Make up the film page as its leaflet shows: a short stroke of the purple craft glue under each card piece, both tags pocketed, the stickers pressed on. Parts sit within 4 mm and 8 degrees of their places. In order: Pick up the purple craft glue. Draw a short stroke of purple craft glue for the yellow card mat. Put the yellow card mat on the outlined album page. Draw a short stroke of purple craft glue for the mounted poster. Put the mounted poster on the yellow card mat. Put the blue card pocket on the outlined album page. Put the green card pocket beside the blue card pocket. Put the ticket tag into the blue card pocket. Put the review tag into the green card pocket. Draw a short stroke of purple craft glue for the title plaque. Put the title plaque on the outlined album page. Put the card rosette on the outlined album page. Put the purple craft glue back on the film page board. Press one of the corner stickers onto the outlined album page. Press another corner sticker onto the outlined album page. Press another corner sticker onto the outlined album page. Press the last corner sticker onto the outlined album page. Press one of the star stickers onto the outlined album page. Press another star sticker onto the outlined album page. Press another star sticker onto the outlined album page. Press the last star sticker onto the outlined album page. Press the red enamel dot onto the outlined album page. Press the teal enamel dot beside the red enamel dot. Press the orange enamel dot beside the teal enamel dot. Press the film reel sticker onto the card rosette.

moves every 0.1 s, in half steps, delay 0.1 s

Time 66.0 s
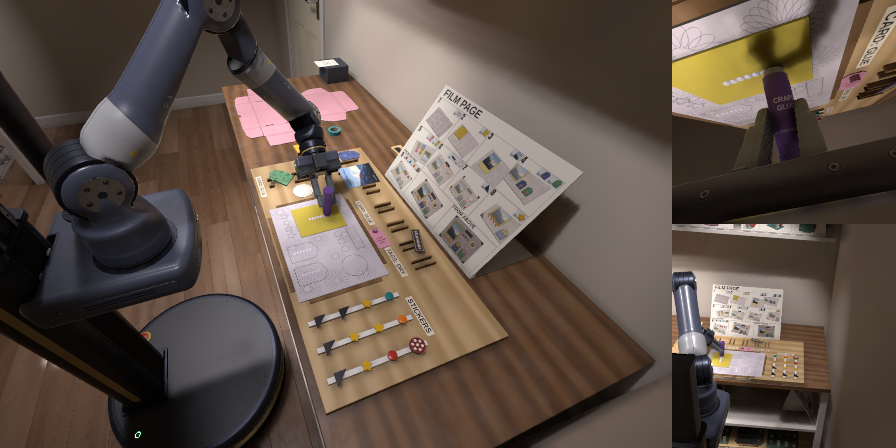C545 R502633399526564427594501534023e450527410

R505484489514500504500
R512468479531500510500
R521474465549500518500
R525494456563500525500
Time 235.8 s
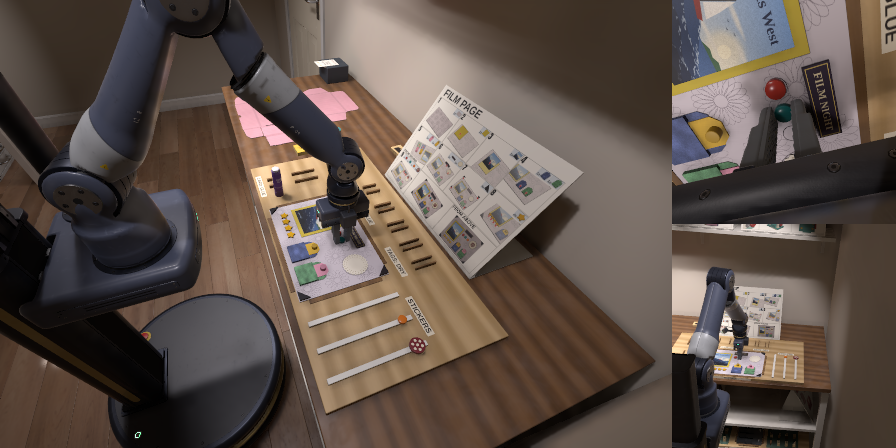C545 R510644379500600500594500535016e460518371

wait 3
R498500499
R498498499
R499492497
R500470496
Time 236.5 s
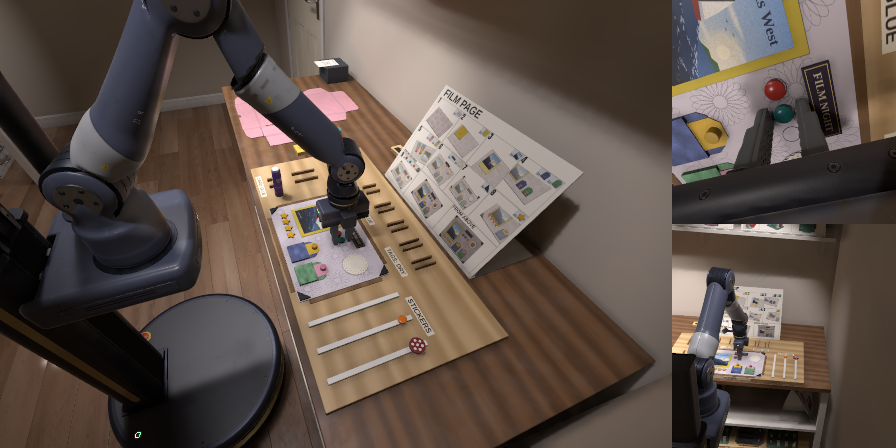C545 R510644379499600500594501535024e460518371

R506452487
R526454455
R549468419
R558482399
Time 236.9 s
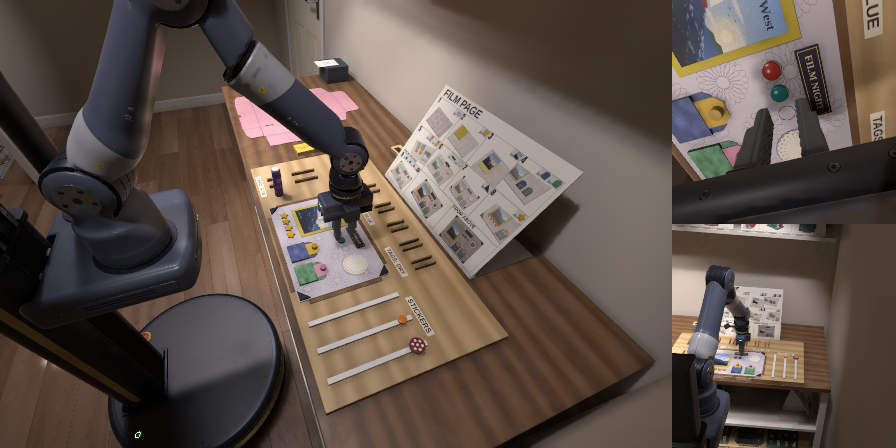C545 R514636372500600500594500535024e457515366

R560492395
R561496394
R563496395
R563494395
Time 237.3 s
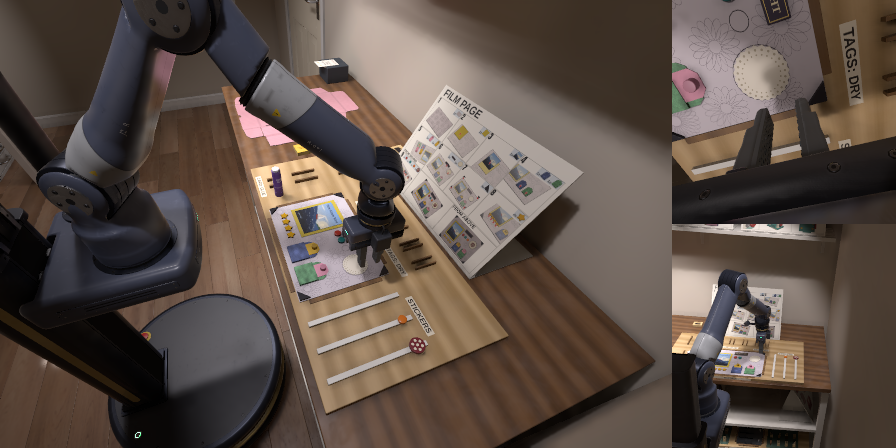C545 R527634349499600501594501535024e464522354

R558494399
R545496417
R531496444
R515496472
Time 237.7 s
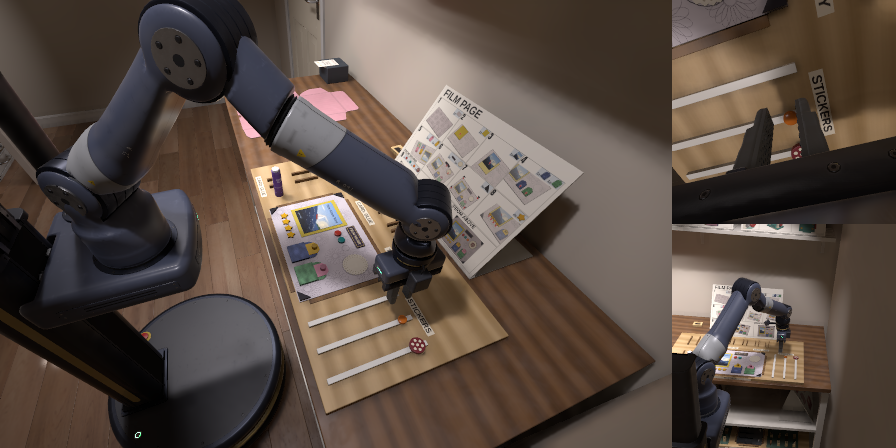C545 R538633329499600501594501535024e469530345

R503498493
hold
hold
R497516496500500500506
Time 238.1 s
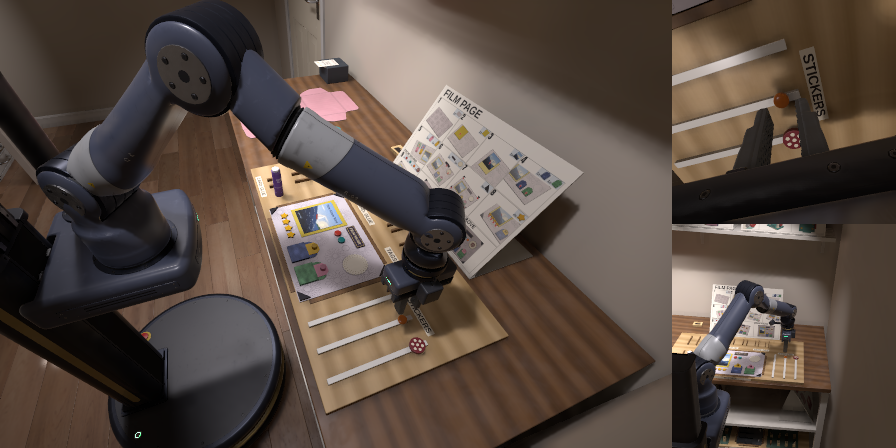C545 R540633327499600500594500535024e470530345

R496532494
R494536493
R495532496
R497526496
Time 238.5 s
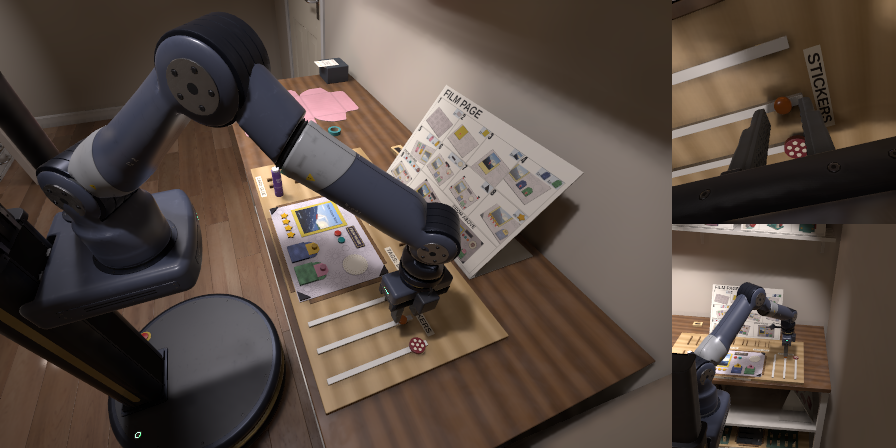C545 R539640325499600500594501535030e472534343

R498520499
hold
hold
hold
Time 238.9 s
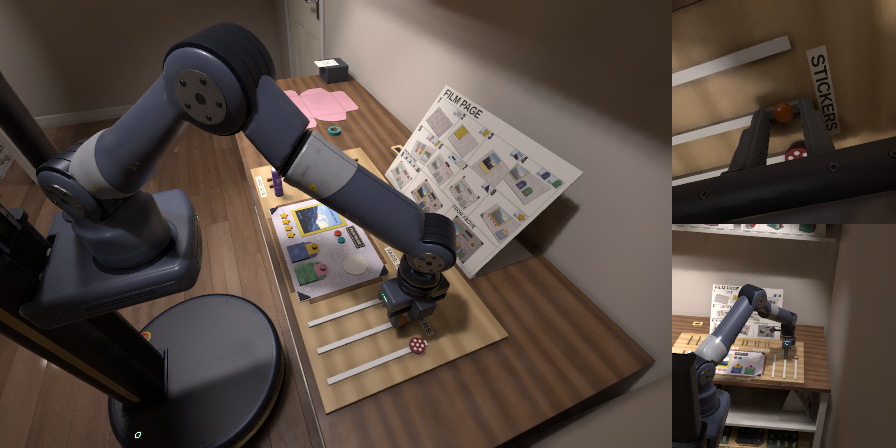C545 R539643325499600500594501535030e473535343

R497500501500500500483
hold
hold
hold
hold
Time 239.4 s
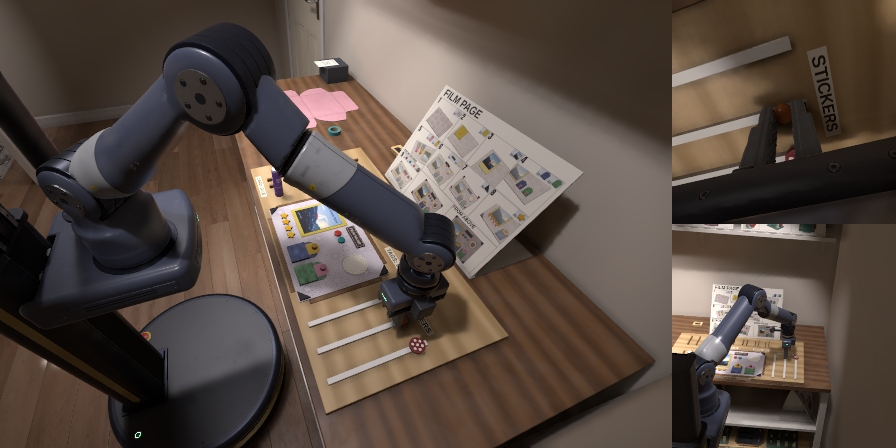C545 R539643325499600500594501535016e473535343

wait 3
R497470501
R493446510
R473448545
R451468581
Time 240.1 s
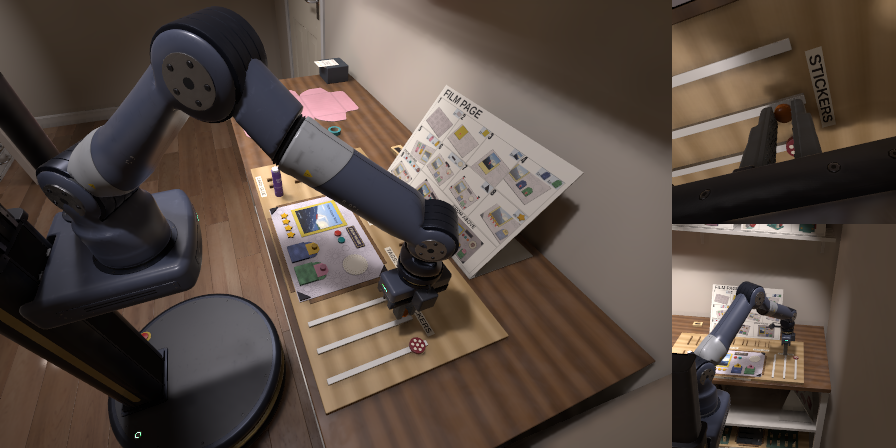C545 R537635330499600500594500535016e469529346

R438482604
R433494610
R432500612
R432502612
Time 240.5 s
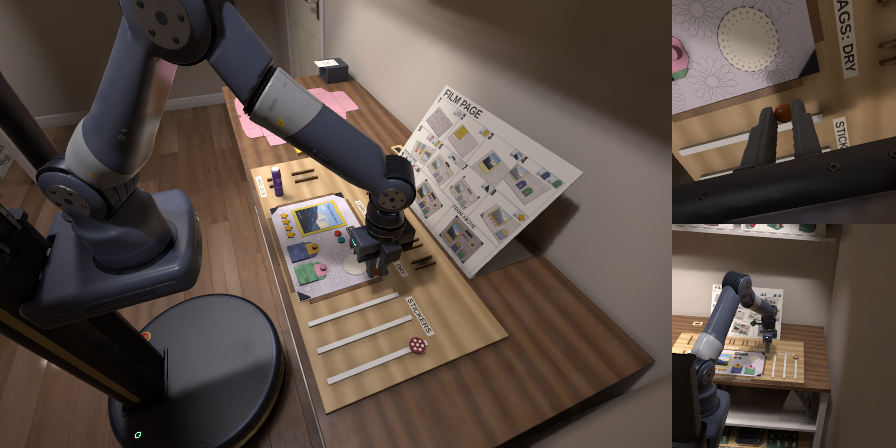C545 R523633353499600500594501535016e461518358

R437506603
R443514593
R464530558
R485540522
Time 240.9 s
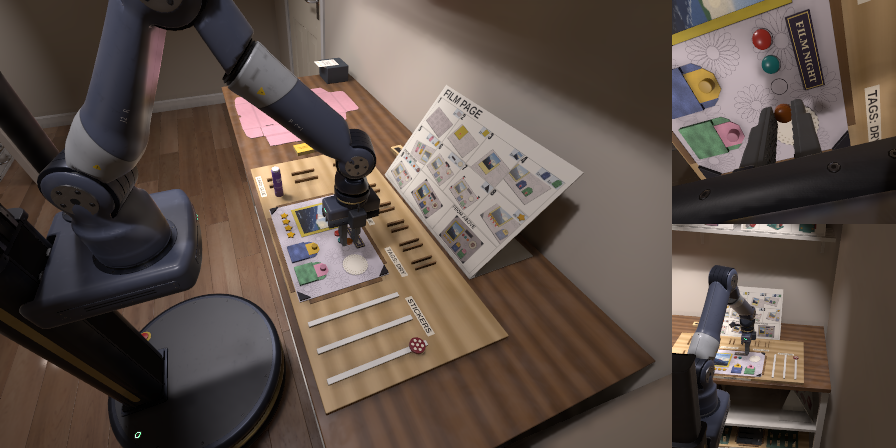C545 R512637372499600499594501535016e457515368

R496530503
hold
hold
hold
hold
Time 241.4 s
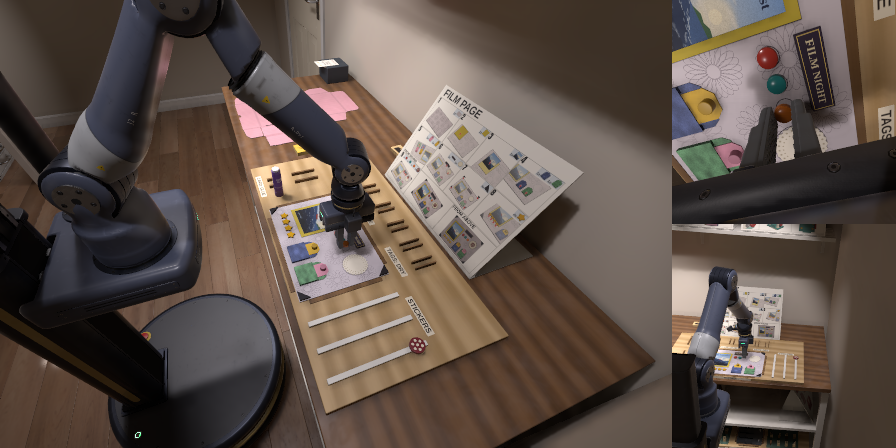C545 R512641373499600500594501535016e459517368

hold
R501500498
hold
R501498498
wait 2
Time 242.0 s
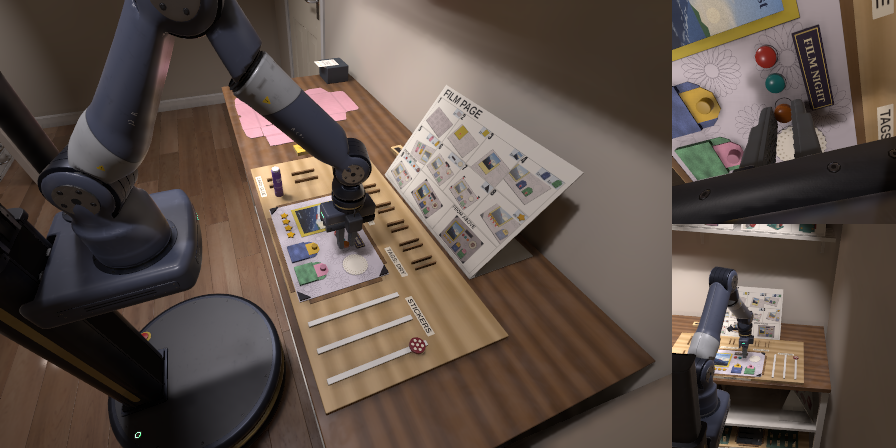C545 R512641373499600500594501535016e459517368

R498508499
R498518499
R498520499
R498514499
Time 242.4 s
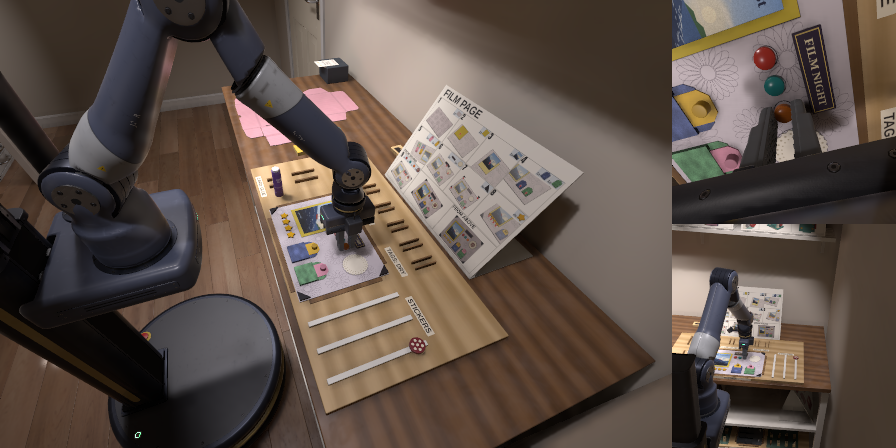C545 R512644373499600500594501535016e461518368

hold
R498504499
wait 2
R498504499500500500510
R498504499500500500508
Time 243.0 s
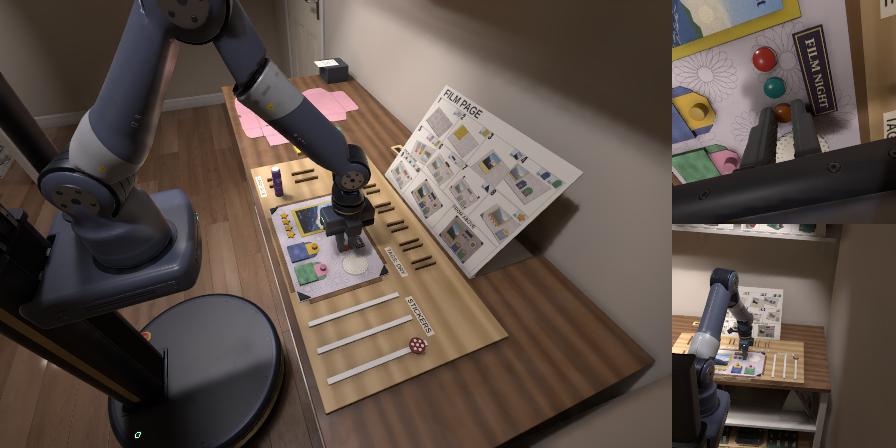C545 R512644373499600500594501535023e461519368

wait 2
R498502499
R498498499
R499486497
R500464496
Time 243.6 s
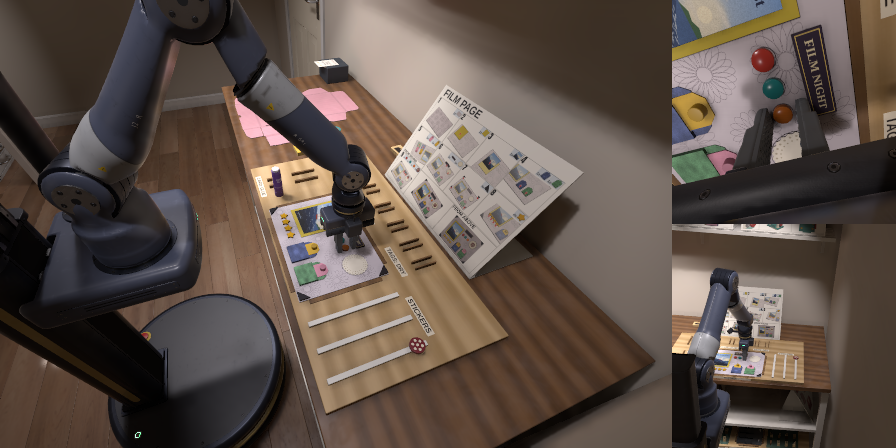C545 R512644372499600500594501535024e461518368

R511452476
R531458444
R548472416
R554486404
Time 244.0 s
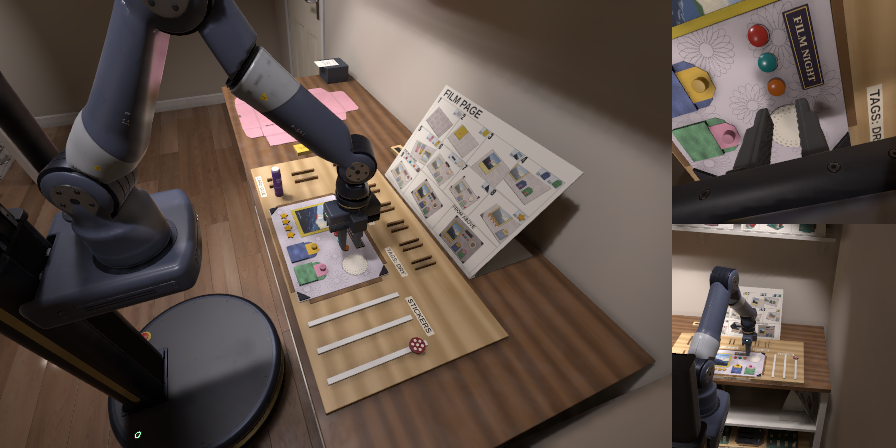C545 R517635364499600500594501535024e459516362

R556494398
R555496400
R555496400
R556496398
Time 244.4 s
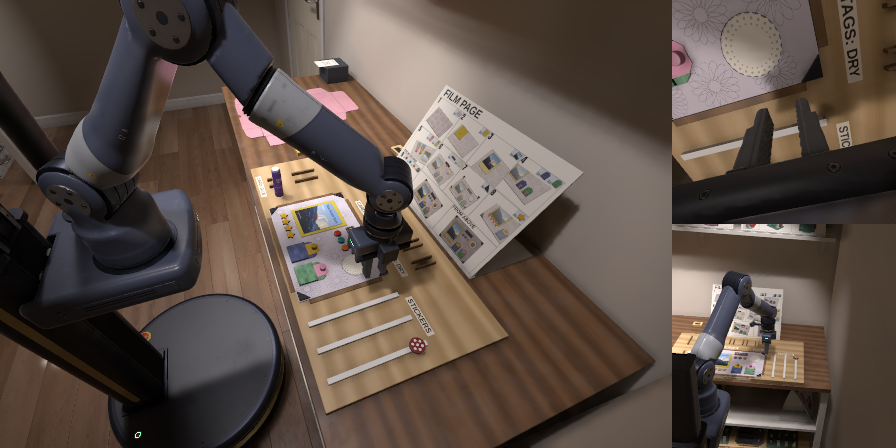C545 R529634342499600501594501535024e465523351

R556496398
R555496402
R548496416
R537496435
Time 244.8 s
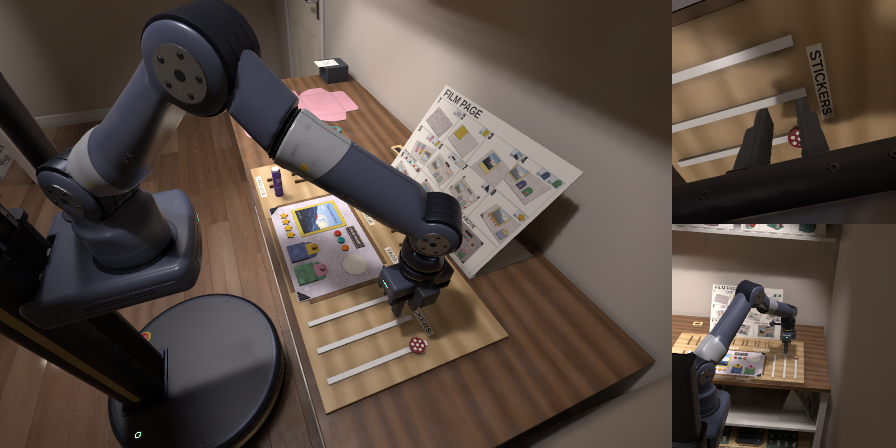C545 R541633321499600501594501535024e471534340

R520496463
R507498486
hold
hold
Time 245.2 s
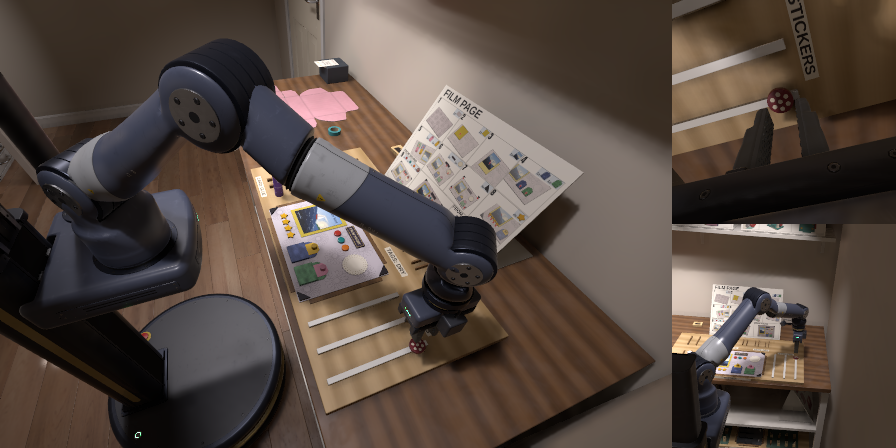C545 R545633314499600501594501535024e473538338

R497498501
hold
hold
R497498501
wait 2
R496514498500500500518
